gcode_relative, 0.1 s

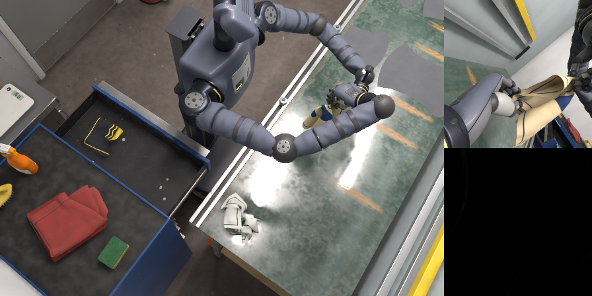R 462 47 378, -16 7 -99, -89 43 17, 0, tips 17 46 122, 21 60 125, 4 59 125, -12 54 122, -27 56 109. L 499 84 254, -52 -85 -5, -85 53 0, 0, tips 16 -45 121, 22 -58 125, 4 -56 124, -12 -53 122, -28 -55 109. Base. Camera 485 -710 1581, -21 32 -92, 86 52 -2

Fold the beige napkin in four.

T1 G91 G1 X-0.2 Y-0.3 Z-0.6
T2 G91 G1 X0.4 Y1.1 Z1.2 A0.6 B-0.5 C0.2 S0.0
